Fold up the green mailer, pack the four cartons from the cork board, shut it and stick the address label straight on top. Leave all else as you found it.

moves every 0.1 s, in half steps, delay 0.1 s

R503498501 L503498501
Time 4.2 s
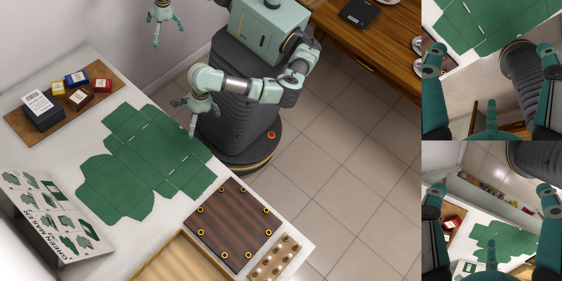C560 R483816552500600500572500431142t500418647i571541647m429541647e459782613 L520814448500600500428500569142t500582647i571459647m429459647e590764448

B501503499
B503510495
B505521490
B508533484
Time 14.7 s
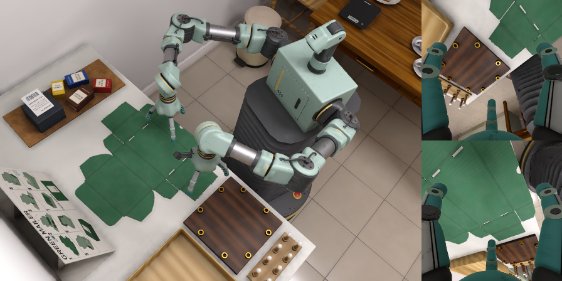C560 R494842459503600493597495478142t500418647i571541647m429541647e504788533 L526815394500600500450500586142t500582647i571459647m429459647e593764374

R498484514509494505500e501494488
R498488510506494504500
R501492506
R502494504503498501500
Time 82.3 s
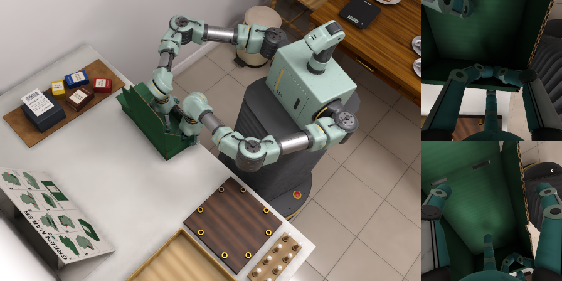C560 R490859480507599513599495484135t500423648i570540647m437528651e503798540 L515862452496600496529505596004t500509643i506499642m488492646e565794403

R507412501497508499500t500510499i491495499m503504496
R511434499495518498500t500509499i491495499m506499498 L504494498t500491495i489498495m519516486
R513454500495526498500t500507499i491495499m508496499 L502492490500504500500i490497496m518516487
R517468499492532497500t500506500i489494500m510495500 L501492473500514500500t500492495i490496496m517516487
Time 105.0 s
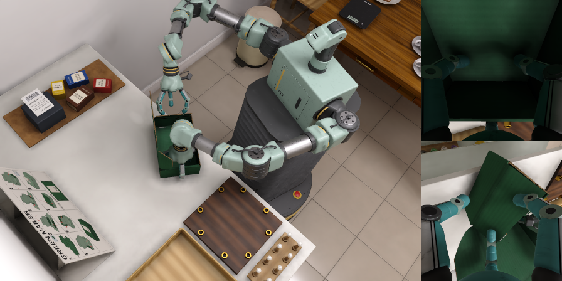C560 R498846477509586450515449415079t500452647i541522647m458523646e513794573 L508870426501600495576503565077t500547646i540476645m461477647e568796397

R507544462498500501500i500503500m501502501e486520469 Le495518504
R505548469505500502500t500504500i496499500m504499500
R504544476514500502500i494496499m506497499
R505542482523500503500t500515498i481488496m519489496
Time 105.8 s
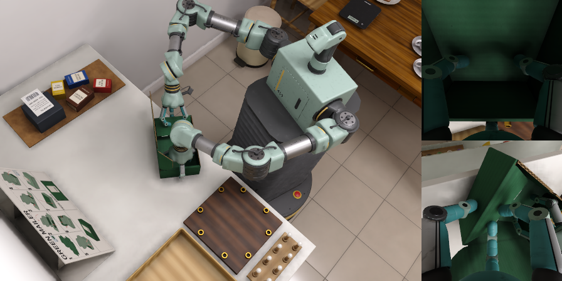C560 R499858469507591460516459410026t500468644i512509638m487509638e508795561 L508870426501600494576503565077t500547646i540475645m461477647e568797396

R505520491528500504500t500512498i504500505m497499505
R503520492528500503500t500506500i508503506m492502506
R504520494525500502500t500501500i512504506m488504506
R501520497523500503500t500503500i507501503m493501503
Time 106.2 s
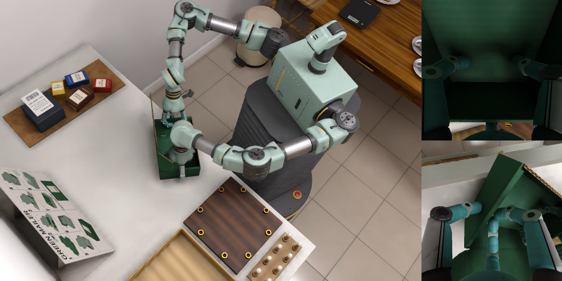C560 R499861469504597475517475405019t500474644i510508640m491508640e506791552 L508870425501600494576503565076t500544646i539475645m458476647e568797396

R501516502521500503500t500514495i492493495m508493495
R500514504520500504500t500520491i482487488m518487488
R500512504517500503500t500517492i485490490m514490490
R501510502517500503500t500520492i486489491m513489491
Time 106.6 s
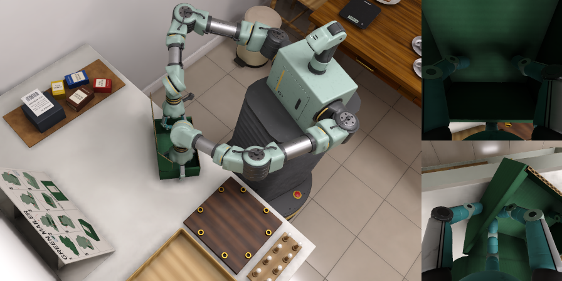C560 R499863469502599487517487402016t500477643i509508640m491508640e505789545 L508870425501600494576503565076t500544646i539475645m459476647e568797396

R501510502514500502500t500524489i485487489m515487489
R502512504513500500500t500524489i484486489m516486489
R500514504511500499500t500525487i484486487m516486487
R501516506509500500500t500526486i483485486m517485486
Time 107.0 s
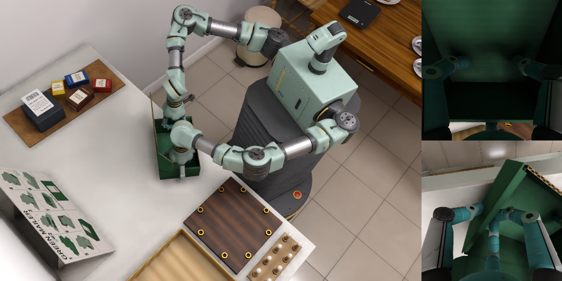C560 R499863470500600495517495402012t500478644i506508639m494508639e504787541 L508870425501600494576503565076t500544646i539475645m459476647e568797396

R501518506509500500500i482485485m518485485
hold
R500520509509500500500
hold
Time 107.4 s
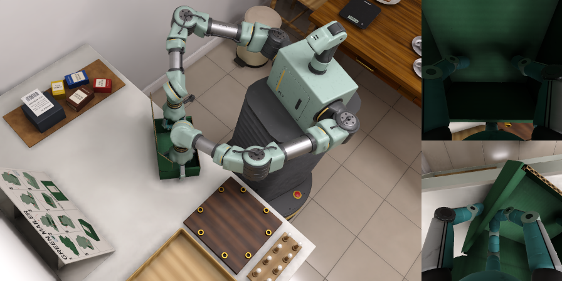C560 R499864470500600498517498401012t500478644i505509639m495509638e504786538 L508870425501600494576503565076t500544646i539475645m459476647e568797396

R499516507500500500500m516486486
R500510504490500498500t500521489i481488485m518488486
R500508509482500495500
R499508512475500494500
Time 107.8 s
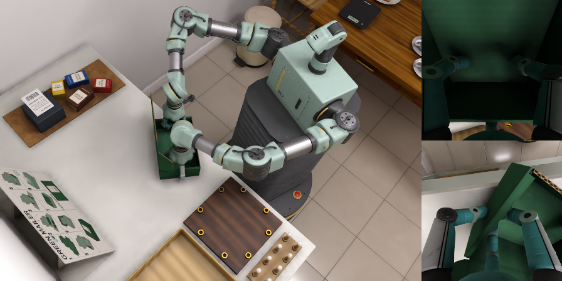C560 R499865471500600499517500401003t500485641i506505639m496505638e504787539 L508870425501600494576503565076t500544646i539475645m459476647e568797396

R500508513471500494500
R498508514469500495500
R498508514466500494500m519486484
R498508514466500494500i480485483
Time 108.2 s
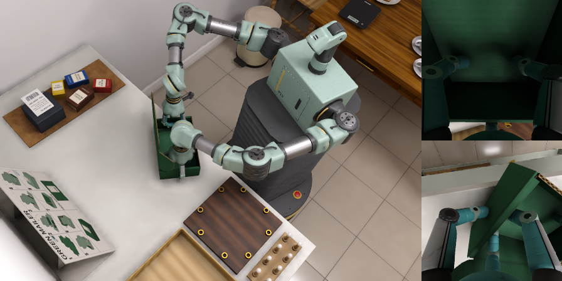C560 R499864472502599486517485402004t500487641i506507640m496507639e505790548 L508870425501600494576503565076t500544646i539475645m459476647e568797396

R500508513466500494500t500518490
R499508512469500495500i480484482
Rm519483482
R499506507t500516491
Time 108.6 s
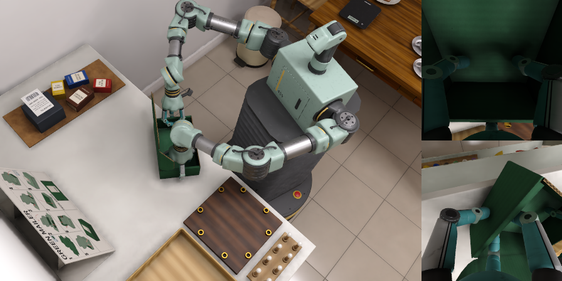C560 R499864473505595469516468407005t500489640i506509641m496509640e507796559 L508870426501600494576503565076t500544646i539475645m459476647e568797397

hold
R500506504497500499500
hold
hold
R501512502510500502500
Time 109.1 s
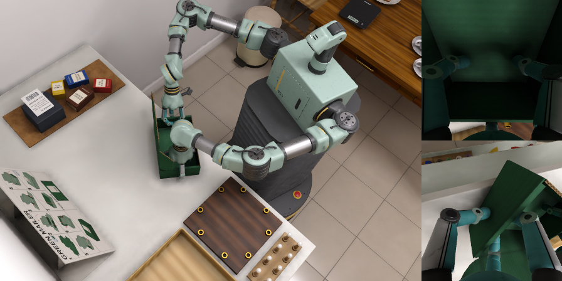C560 R499864474506593464516464408005t500489640i506509641m496509641e508797562 L508870426501600494576503565076t500544646i539476645m459476647e568797397

R502516499523500503500
R501522497533500505500
R501526497540500506500
R502532495541500508500i480482481
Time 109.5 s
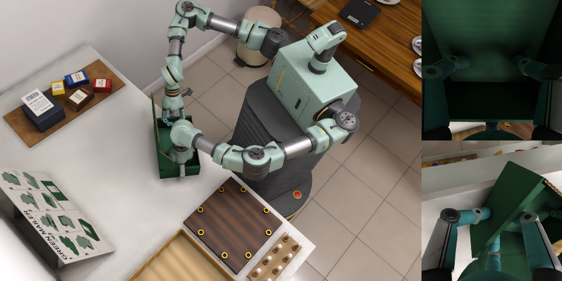C560 R499865474505596472516471406005t500490640i506509641m496509640e507795558 L508870426501600494576503565076t500544646i539475645m459476647e568797397

R503534497540500506500t500514492i480484481m519483482
R501532497530500504500t500502499i491491492m507490493
Rt500477507i517507504m482507505
R501518502t500465507i537518506m462519507
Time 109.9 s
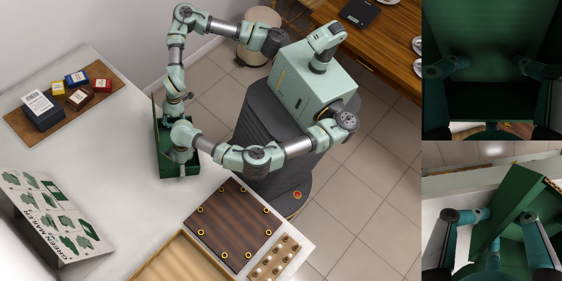C560 R499867473501600491517491402005t500488640i506508640m495508640e505791546 L508870426501600494576503565076t500544646i539475645m459476647e568797397

Rt500462505i540519506m459520506
R503492501t500477501i527513502m472513502
R502490499i512505500m488504500
R502486499t500498500i503501500m497501500
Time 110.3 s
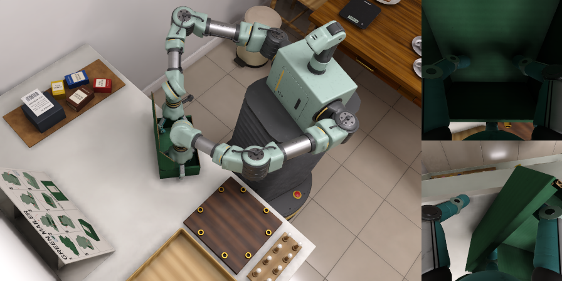C560 R499869474501600495517495402084t500449647i543525647m457526647e504791544 L508870426501600494576503565076t500545646i539476645m459477647e568797396

R502478499503500501500i501500500
R500462500
R500448500504500500500
R501436502507500501500
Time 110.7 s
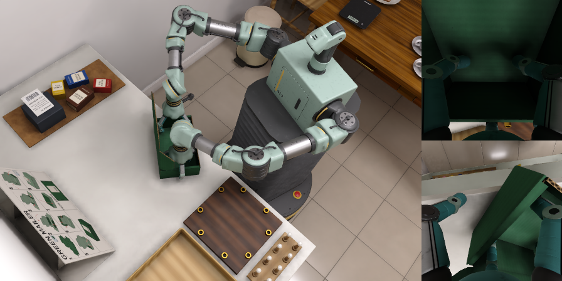C560 R499867474501600495517495402090t500447647i546526647m454527647e504789544 L508870426501600494576503565076t500545646i539476645m459477647e568797396

R501430502
R500430504507500501500
R499436507
R498452514504500500500
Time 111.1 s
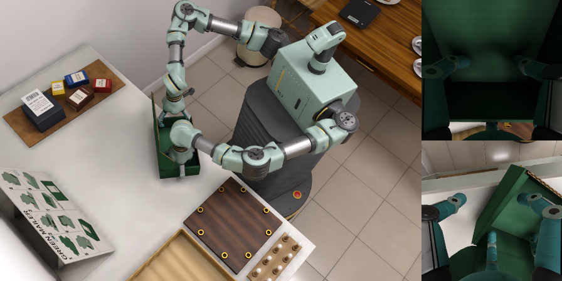C560 R498857474500600498517498401090t500447647i546526647m454527647e505782543 L508870426501600494576503565076t500545646i539476645m459477647e568797396

R497470523
R496484530
R495492533
hold
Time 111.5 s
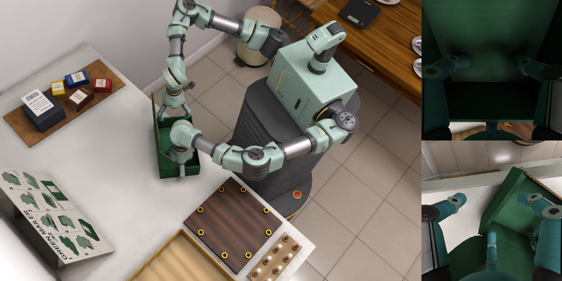C560 R498851477500600500517500401090t500447647i546526647m454527647e506779546 L508870426501600494576503565076t500545646i539476645m459477647e568797397

R500498513
hold
hold
hold
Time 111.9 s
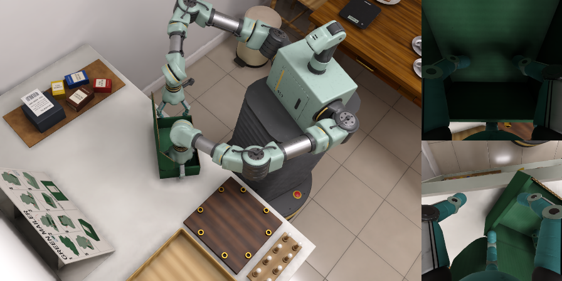C560 R497850481500600500517500401090t500447647i546526647m454527647e507779549 L508870426501600494576503565076t500545646i539476645m459476647e568797396

R501504497
R500512496
R502518495
R502520495501500502500
R503520497499500503500
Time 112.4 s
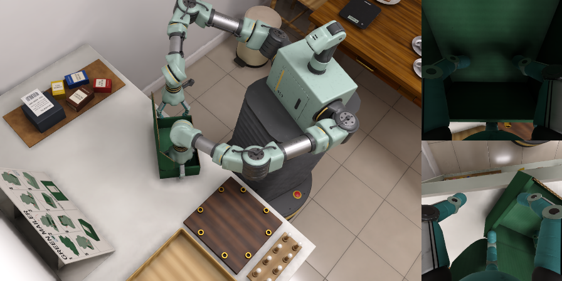C560 R497852480500600500517500401090t500447647i546526647m454527647e507780548 L508870426501600494576503565076t500545646i539476645m459476647e568797396

R504524498500500504500
R503530501
R503534501502500504500m500501500
R501534502504500500500
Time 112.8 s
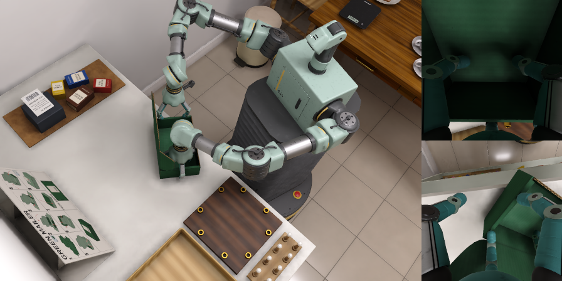C560 R498853480499600498517499401089t500447647i546526645m454526647e507781549 L508870426501600494576503565076t500544646i539476645m459476647e568797397

R501534502505500496500i500502503
R499532503507500492500
R499530503508500490500m501503501
R501520502i500504503
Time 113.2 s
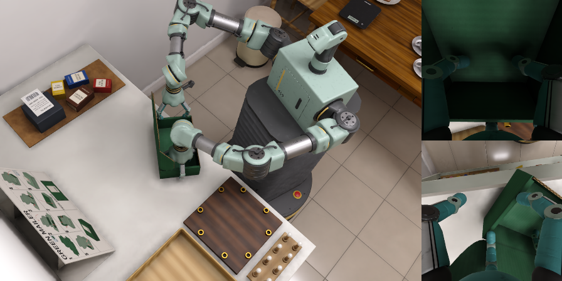C560 R497853479500600497517497401089t500447647i546525645m454525645e506782549 L508870426501600494576503565076t500544646i539475645m459476647e568797397

R502510504508500498500t500504500i495500502m505499502
R504498505505500502500t500512500i489496501m512494502
R503486505502500504500i489496500
R500472509487500501500t500512500
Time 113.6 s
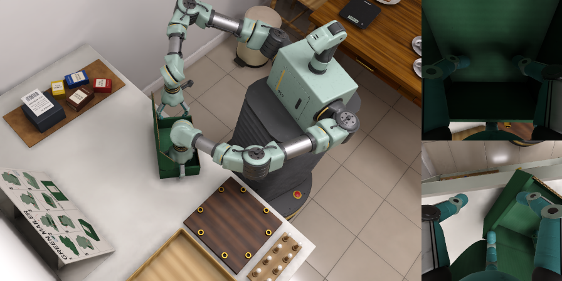C560 R497853480502600498517498401084t500452647i546524647m455525646e506781549 L508870426501600494576503565076t500544646i539476645m459476647e568797397

R493458514474500496500t500512500i489494499m511494500
R482446524461500492500t500513500i489494500m511494500
R469442532455500488500t500513500i489494500m511494500
R447436542453500484500t500513500i489494500m511494500
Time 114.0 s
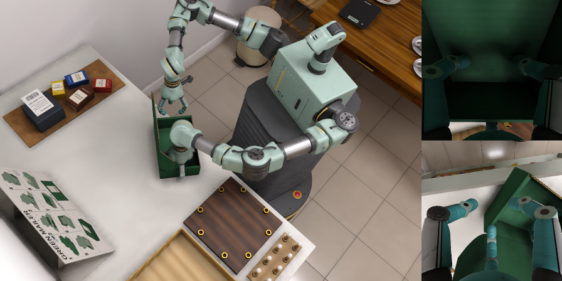C560 R496848481503599488517488402052t500468647i531518647m470517647e508782557 L508870426501600494576503565076t500545646i539476645m459477647e568797396

R428432549453500480500t500513500i489493500m511494500
R412430554454500477500t500506500i489493500m511494500
R404432549453498475500t500506500i493496500m505497500e512518532
R396444528453500480500i494497499m504497499
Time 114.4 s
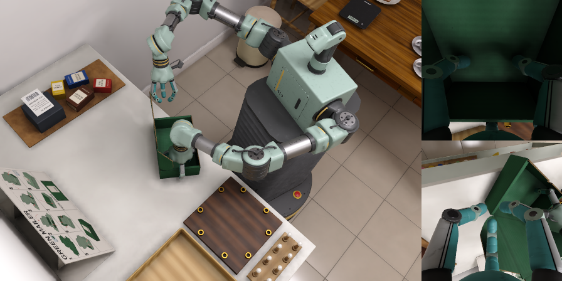C560 R487838488513592464514462408022t500483647i519510647m483510647e513786570 L508870426501600494576503565076t500545646i539476645m459476647e568797396

R398458498456500485500t500505498i495497497m505497497
R423478463465500492500t500509495i489494494m511493494
R458494442477500497500t500499500i499499501m501499501
R511500447488502503500i502501502
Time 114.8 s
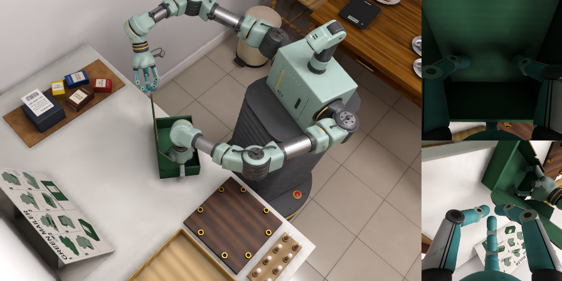C560 R472830489522580443510441420006t500489645i510506644m490506644e511789569 L508870426501600494576503565076t500545646i539476645m459476647e568797396

R552500465493504510500
R586502482498508519500
R603504485502510528500i502505502m499501500
R607504479504512533500i503507503
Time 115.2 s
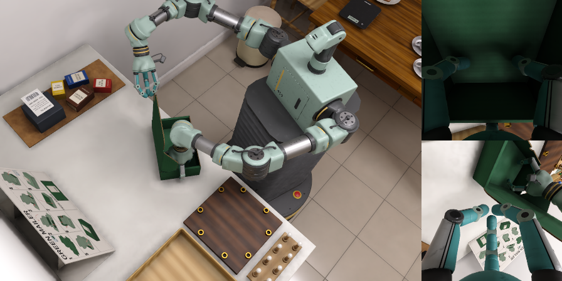C560 R475830483518577439511437423009t500486647i510502644m489506647e512791571 L508870426501600494576503565076t500544646i537474645m457477647e568797396

R601502471504512533500i504508504e528486547
R571494463503508525500i504507503
R533486456501506517500i504506502
R490480450503502505500i504505502
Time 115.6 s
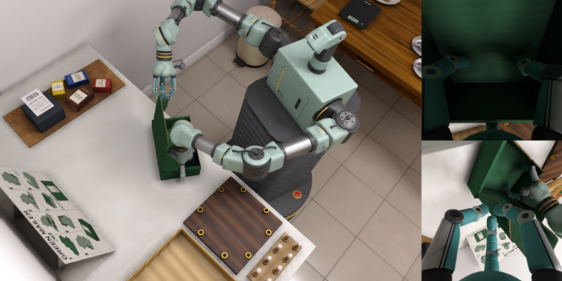C560 R490831480501580440516441421011t500486647i510506646m488507647e517789579 L508870426501600494576503565077t500544646i539475645m457476647e568797396

R460480441505498496500i504505502
R441484435508496490500
R435494431512496488500i502503501
R440504431518500496500
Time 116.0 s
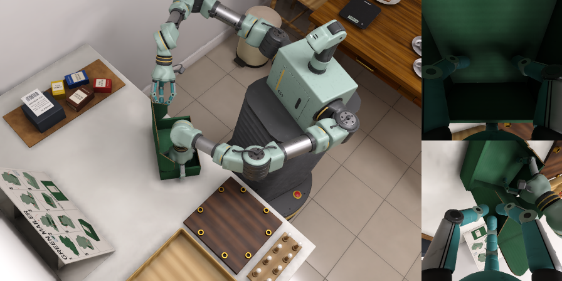C560 R486828472501581442517442420014t500486647i514509648m488507647e513786570 L508870426501600494576503565077t500544646i539475645m457476647e568797396

R457510436521502508500t500496500i504503500m495505501
R507502468521504517500t500488500i512507499m486511501
R562490506519506522500t500485500i514507499m481515501e512456512
R607488537519506522500i509503499m482516500
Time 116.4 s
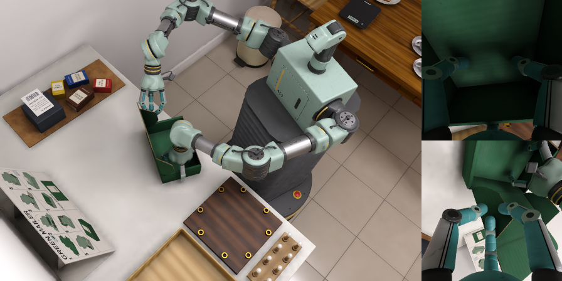C560 R478829463500586450516450415022t500481647i518513648m485505645e508783556 L508870425501600494575503566079t500543646i538473645m452478647e568796396

R628494549522504519500i503500500m487514500
R634514548529502511500m492510500
R629528542534502506500i499499500m497506500
R596526531528502503500m501502501
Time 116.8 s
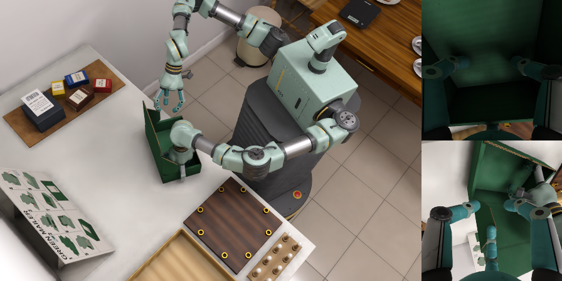C560 R495828469489591459518462409050t500470647i527516647m467520646e511776562 L508870426501600494575503566078t500543646i539475645m453477647e568796396

R557516518m506495501
Rm507493501
R508502503m506494500
hold
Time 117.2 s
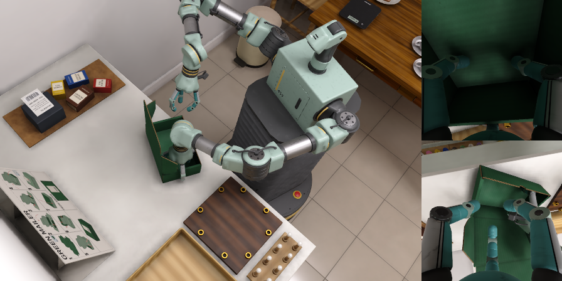C560 R507832473487595470518473405048t500470647i526515647m470518647e512772561 L508870426501600494575503566078t500543646i539475645m453477647e568797396

hold
hold
hold
R488524492513492499500
R474550488526484499500
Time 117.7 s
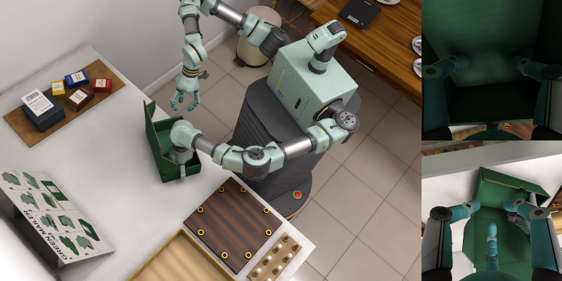C560 R507832474488595471518473405045t500470647i526515647m473515647e512772561 L508870426501600494575503566078t500543646i539475645m453477647e568796396

R463574482537478499500
R459582482541476499500
R462582484537478499500
R470578487530482497500
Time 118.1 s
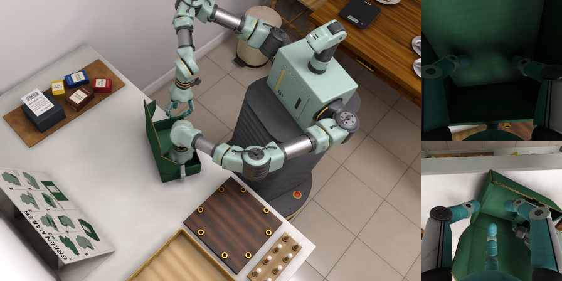C560 R501843472491599487528490405045t500470647i526515647m473515647e509773550 L508870426501600494576503565078t500543646i540476645m454477647e568796396

R481574491519488498500
R489568494512494497500 L506522499
R495566498505498496500 L505510497
R497562497503500497500t500504500i496497500m504498500 L505492497
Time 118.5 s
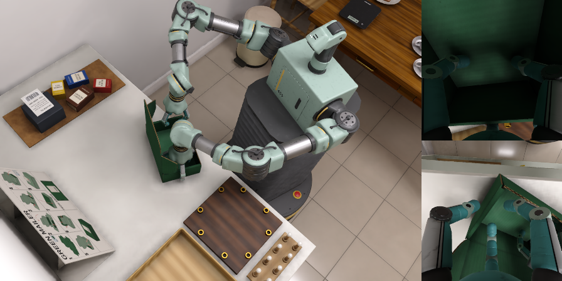C560 R498855471493600498534500406045t500470647i526515647m473515647e506778541 L508870426501600494575503566078t500543646i540476645m454477647e568796396

R499544498501500497500t500512500i489493500m510494500 L505456497
R500524500t500512500i489494500m510494500 L506416499
Rt500512500i489494500m511494500 L511380499498500501500t500512500i507495501m493494500
R505498502t500498499i494497499m505497499 L522368501500496504500t500509500i505497501m494495500
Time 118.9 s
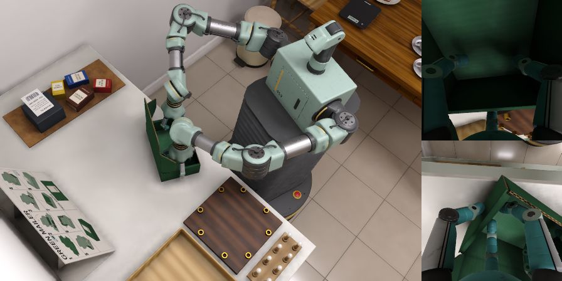C560 R497862471495600499535501406024t500480647i517510647m482510647e505783539 L508863425501600492576504565079t500546647i542476646m458477647e568793396

R505496502t500495499i496498499m505497499 L548382495503488507500t500510500i507496500m491494499
Rt500507497i493496496m506497497 L574400488506480513500m495497500
Rt500521492i482489488m518490489 L590418472509476514500m497499500
R503498501t500529485i472483477m527484478 L592428456507476515500
